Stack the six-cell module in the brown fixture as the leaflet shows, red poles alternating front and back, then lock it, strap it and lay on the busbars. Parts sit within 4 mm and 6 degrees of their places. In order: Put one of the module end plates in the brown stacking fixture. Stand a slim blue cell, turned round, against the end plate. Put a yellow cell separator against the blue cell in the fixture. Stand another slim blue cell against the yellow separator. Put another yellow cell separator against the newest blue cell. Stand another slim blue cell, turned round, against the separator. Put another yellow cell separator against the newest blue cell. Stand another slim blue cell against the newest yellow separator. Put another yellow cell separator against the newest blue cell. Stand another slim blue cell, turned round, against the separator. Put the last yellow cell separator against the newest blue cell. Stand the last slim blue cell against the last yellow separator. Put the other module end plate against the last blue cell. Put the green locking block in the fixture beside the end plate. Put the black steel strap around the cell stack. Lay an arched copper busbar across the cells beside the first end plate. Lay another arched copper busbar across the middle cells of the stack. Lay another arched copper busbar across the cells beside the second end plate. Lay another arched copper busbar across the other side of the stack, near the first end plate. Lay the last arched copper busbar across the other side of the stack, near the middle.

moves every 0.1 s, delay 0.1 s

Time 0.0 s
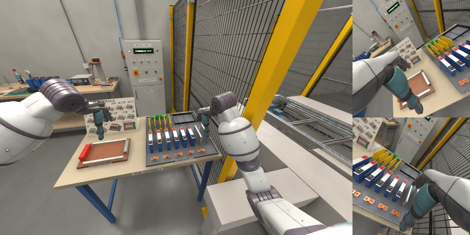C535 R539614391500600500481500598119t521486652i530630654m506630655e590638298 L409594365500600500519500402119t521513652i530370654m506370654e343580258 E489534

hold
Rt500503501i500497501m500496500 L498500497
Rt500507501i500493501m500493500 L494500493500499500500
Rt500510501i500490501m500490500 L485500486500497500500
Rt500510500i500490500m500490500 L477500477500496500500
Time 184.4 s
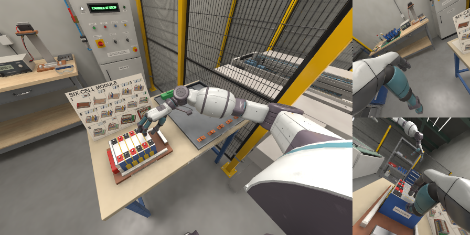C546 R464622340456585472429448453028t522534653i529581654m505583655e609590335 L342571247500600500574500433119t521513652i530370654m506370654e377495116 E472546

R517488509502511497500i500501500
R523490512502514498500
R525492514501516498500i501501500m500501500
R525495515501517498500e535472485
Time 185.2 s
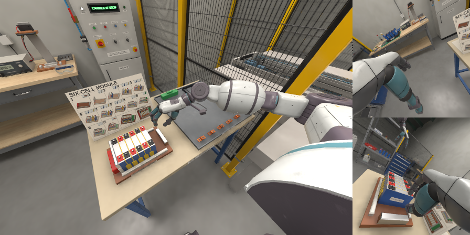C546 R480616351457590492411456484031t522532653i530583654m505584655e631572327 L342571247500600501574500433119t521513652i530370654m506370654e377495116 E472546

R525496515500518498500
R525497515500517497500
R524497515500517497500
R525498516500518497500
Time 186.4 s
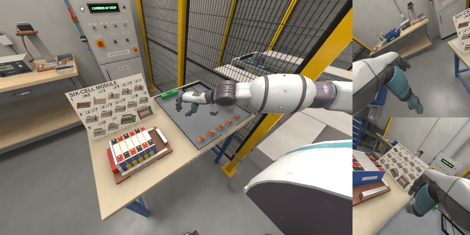C546 R511613371472594518420467550031t522532653i530583654m505584655e651547309 L342571247500600500574500433119t521513652i530370654m506370654e377495116 E472546

R524499516499518498500
R524499517499518497500
R524499517498518498500
R524500517498518498500
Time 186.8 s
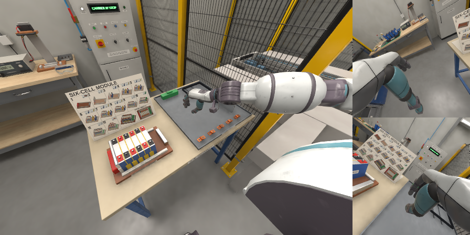C546 R521613378480595522434470569031t522532653i530583654m505584655e653542306 L342571247500600500574500433119t521513652i530370654m506370654e377495116 E472546

R524501516498518498500
R524501516498518498500
R524501517498518498500
R524501517498518498500
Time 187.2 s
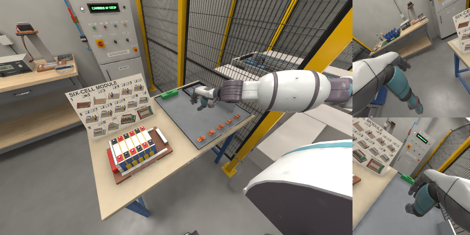C546 R531613385487596523453474584031t522532653i530583654m505584655e654540305 L342571247500600500574500433119t521513652i530370654m506370654e377495116 E472546

R524502517497518498500
R525502517497518498500
R525502517497518498500
R524502517498518499500
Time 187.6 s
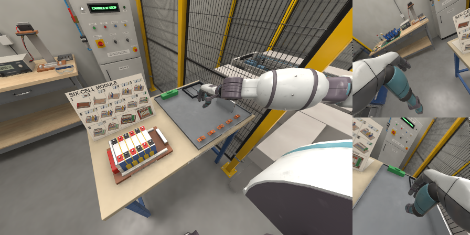C546 R541614392494598521475478594031t522532653i530583654m505584655e654541305 L342571247500600500574500433119t521513652i530370654m506370654e377495116 E472546

R524503517498518499500
R525504518497518499500
R525504518497518499500
R526503519497519500500
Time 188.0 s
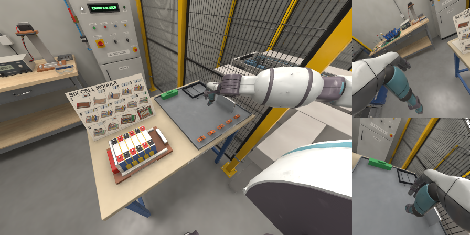C546 R552615399500598519499481598031t522532653i530583654m505584655e652543307 L342571247500600500574500433119t521513652i530370654m506370654e377495116 E472546

R526503519497520500500
R527504519497520500500
R528505519496520500500
R529504520497520500500e492509510
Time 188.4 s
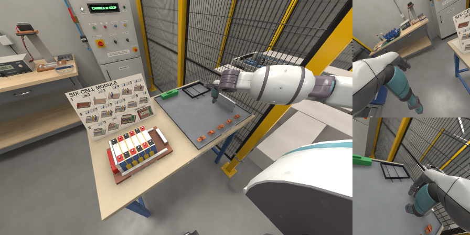C546 R563616406504599514526485596031t522532653i530583654m505584655e651547310 L342571247500600500574500433119t521513652i530370654m506370654e377495116 E472546

R528504520497520501500e491508511
R527504519497520501500
R528504519497520501500
R528503519497520501500
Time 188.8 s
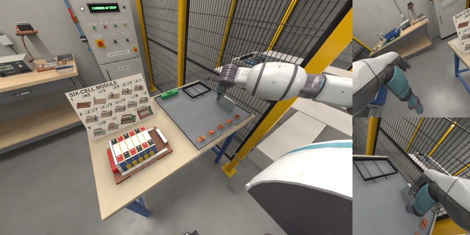C546 R574618414505600509551490585031t522532653i530583654m505584655e648549313 L342571247500600500574500433119t521513652i530370654m506370654e377495116 E472546

R528504520497520501500
R528506519497520501500
R526507518498518501500
R523508516498516501500
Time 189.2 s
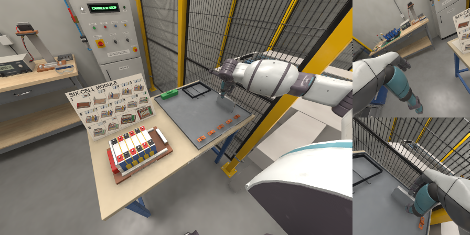C546 R586619421504600503573495568031t522532653i530583654m505584655e644554317 L342571247500600500574500433119t521513652i530370654m506370654e377495116 E472546

R518508512499513501500
R512508508499509500500
R506505504500505500500
R502502502
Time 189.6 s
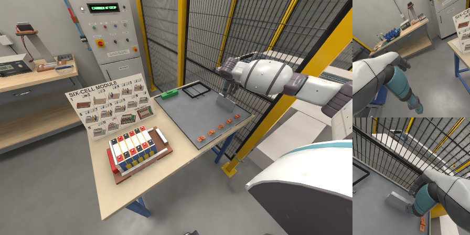C546 R592623426503600501583497555031t522532653i530583654m505584655e641558320 L342571247500600500574500433119t521513652i530370654m506370654e377495116 E472546

hold
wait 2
R500501500
hold
hold
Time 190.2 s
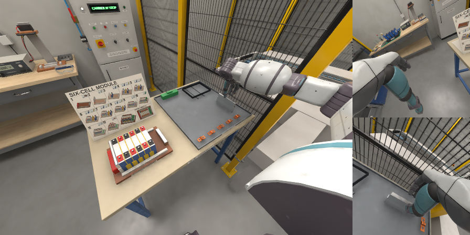C546 R593623426503600501584497555031t522532653i530583654m505584655e641558320 L342571247500600500574500433119t521513652i530370654m506370654e377495116 E472546

hold
R501504500t500502500i500499500m500498500
R501509500t500503500m500499500
R501515500t500507499i500496499m500497499
R501518500t500501500i499500500m500499500
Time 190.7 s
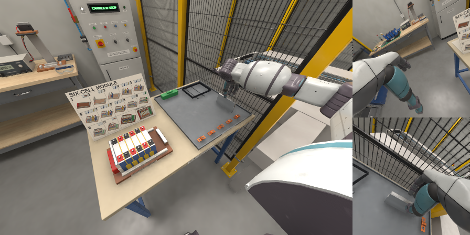C546 R593624426503600501584497555028t522534653i530582654m505582655e641558320 L342571247500600500574500433119t521513652i530370654m506370654e377495116 E472546

R501517500i500500501e499501501
R500512500500499500500
R500505500i500499500
hold
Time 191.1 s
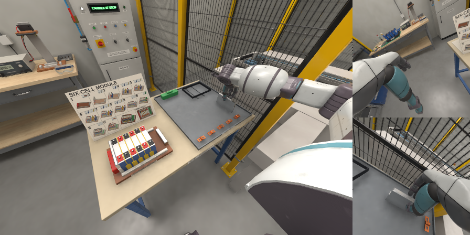C546 R593631426503600501583497555026t522535653i530582655m505582655e640559321 L342571247500600500574500433119t521513652i530370654m506370654e377495116 E472546

hold
hold
hold
Rt500503500i500496500m500496500
Rt500505500i500495500m500495500
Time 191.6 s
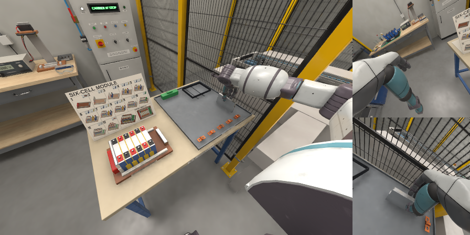C546 R593631426503600501583497555025t522535653i530581655m505581655e640559320 L342571247500600500574500433119t521513652i530370654m506370654e377495116 E472546

Ri500495500m500494500
Rt500504500i500495500m500494500
Rt500504500i500495500m500494500
Rt500504500i500494500m500494500
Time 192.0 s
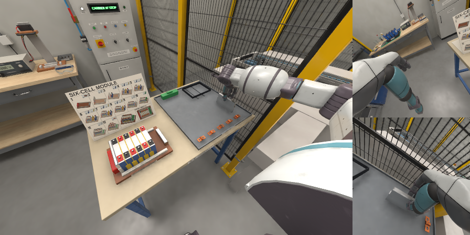C546 R593631426503600501583497555013t522541653i530574655m505574655e640559320 L342571247500600500574500433119t521513652i530370654m506370654e377495116 E472546

Rt500501499i500499499m500499499
Rt500509497i500495498m501497498
Rt501518494i500490496m501495497
Rt502523492i499486495m501492497
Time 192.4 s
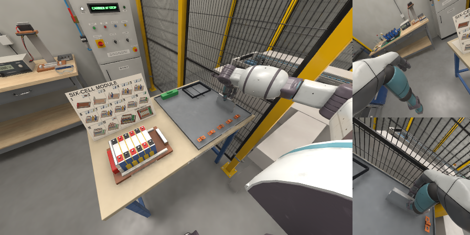C546 R593631426503600501583497555010t522542653i530572654m506572655e640559320 L342571247500600500574500433119t521513652i530370654m506370654e377495116 E472546

R499497500
R499493499i499485494m500492496
R495488497500496500500
R489484492501492499500
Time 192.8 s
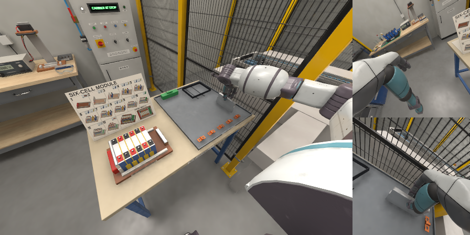C546 R593630425503600501583497556008t522543653i529572654m506572654e640559320 L342571247500600500574500433119t521513652i530370654m506370654e377495116 E472546

R482482487501487499500
R478485484501483499500
R475489482501481499500
R474493481502480499500
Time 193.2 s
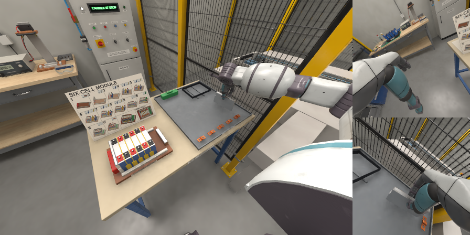C546 R586625421504600503570494571008t522543653i529571654m506571654e644555318 L342571247500600500574500433119t521513652i530370654m506370654e377495116 E472546

R473494482502480499500
R473493482502480499500
R473494481501480499500
R474493481502480499500
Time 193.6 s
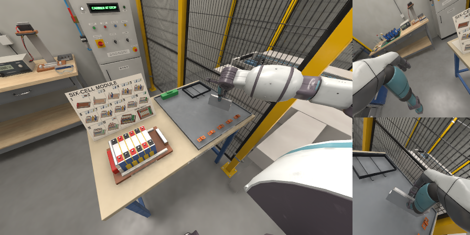C546 R575623413505600507548491587008t522543653i529571654m506571654e647551313 L342571247500600500574500433119t521513652i530370654m506370654e377495116 E472546

R475493482502480500500
R475493482502480500500
R476494483501481500500
R476495484501482500500
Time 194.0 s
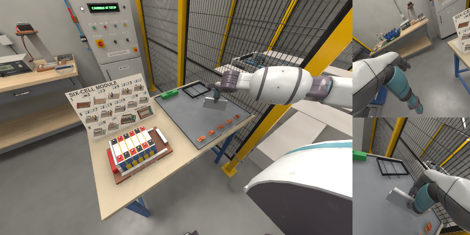C546 R565621406504599511522488597008t522543653i529571654m506571654e650547310 L342571247500600500574500433119t521513652i530370654m506370654e377495116 E472546

R477494484502482501500
R477494484502482501500
R478494484502482501500
R478495484502482501500
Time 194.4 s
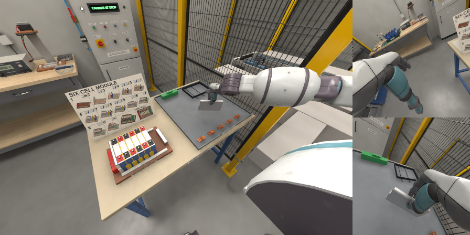C546 R555619400501599514498486599008t522543653i529571654m506571654e652544307 L342571247500600500574500433119t521513652i530370654m506370654e377495116 E472546

R478495484502483501500
R477496484501483501500
R477496485501482501500
R478496485502482501500
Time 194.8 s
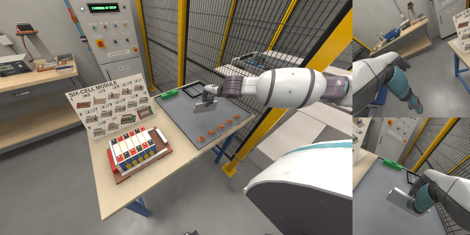C546 R546618394497599516474484595008t522543653i529571654m506571654e653541305 L342571247500600500574500433119t521513652i530370654m506370654e377495116 E472546

R478496485502482502500
R478496485502483502500
R478496485501482502500
R477497484501482501500
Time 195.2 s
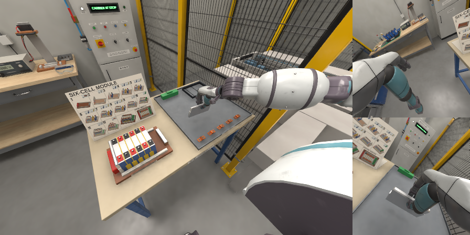C546 R536617388491598517452481585008t522543653i529571654m506571654e654540305 L342571247500600500574500433119t521513652i530370654m506370654e377495116 E472546

R477498484501482502500
R476498483501481502500
R476498484501481502500
R475497484501480502500
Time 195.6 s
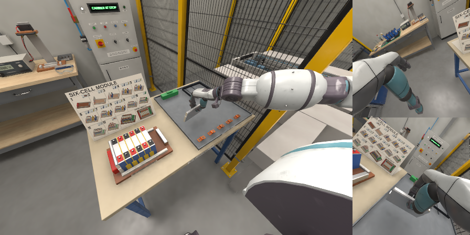C546 R528617382486598516434479572008t522543653i529571654m506571654e654541305 L342571247500600500574500433119t521513652i530370654m506370654e377495116 E472546

R475498483501480503500
R475497483501480503500
R475498483501480502500
R474497483501479502500
